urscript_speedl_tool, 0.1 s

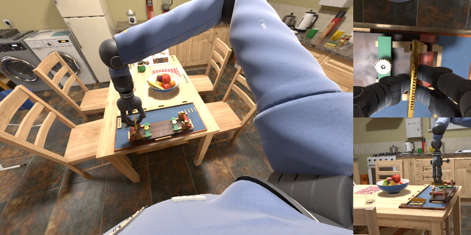R -231 515 412, -5 100 -4, -97 -6 -25, 2, tips 0 -12 177, 15 13 178, -15 12 178. Base. Camera 671, 0 76 65, 100 0 0

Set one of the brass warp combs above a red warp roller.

speedl(in_tool([0.006, -0.006, 0.007, 0.11, 0.08, -0.12]), a=5)
rq_move(255)
set_thumb([0.000, 0.000, 0.000])
set_index([0.000, 0.000, 0.000])
set_middle([0.000, 0.000, 0.000])
set_base([0.000, 0.000, 0.00])
